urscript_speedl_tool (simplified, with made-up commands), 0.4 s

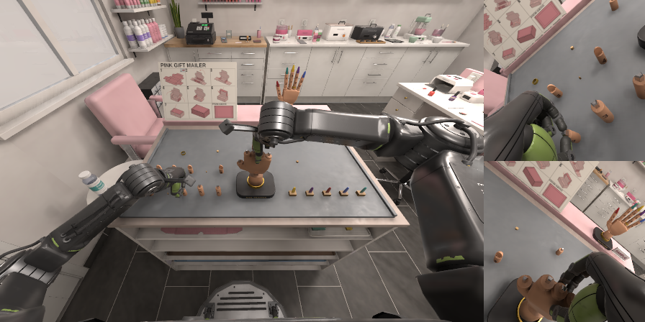R 53 368 382, 0 100 1, 1 -1 100, 21, tips 17 26 124, 22 63 126, 5 62 125, -10 43 56, -22 41 51. L -219 502 339, 0 100 0, 0 0 -100, 1, tips 17 -33 107, 19 -56 108, 6 -43 74, -10 -40 66, -21 -39 59. Base. Head -1 46. Camera 543, 0 72 70, 100 0 0

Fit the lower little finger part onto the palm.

right: speedl(in_tool([-0.002, 0.000, 0.064, 0.02, 0.01, -0.01]), a=5)
right: rq_move(237)
right: set_thumb([-0.004, 0.000, 0.000])
right: set_index([0.002, 0.003, 0.002])
right: set_middle([0.000, 0.000, 0.000])
right: set_ring([0.000, 0.000, 0.000])
right: set_little([0.000, 0.000, 0.000])
left: speedl(in_tool([0.001, 0.002, 0.001, 0.00, 0.00, 0.00]), a=5)
left: rq_move(255)
left: set_thumb([0.002, -0.020, -0.008])
left: set_index([0.003, 0.011, -0.006])
left: set_middle([-0.001, 0.000, -0.003])
left: set_ring([0.000, -0.002, -0.003])
left: set_little([0.000, 0.000, -0.003])
set_base([0.000, 0.000, 0.000])
set_head([0.00, 0.00])
